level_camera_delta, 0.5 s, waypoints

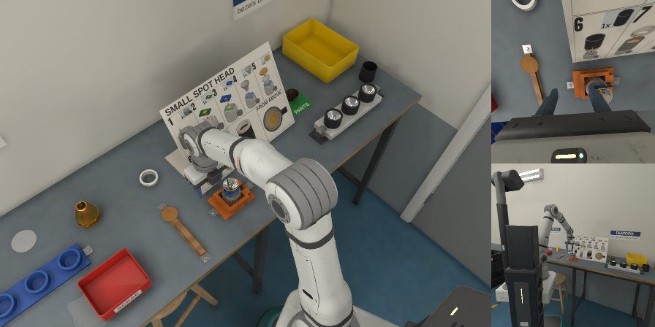R -97 1012 610, 0 100 1, 75 -1 66, 59. Base. Camera 1120, 1 83 56, 100 -1 0

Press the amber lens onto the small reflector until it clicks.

R384549461500500502500 B500500500
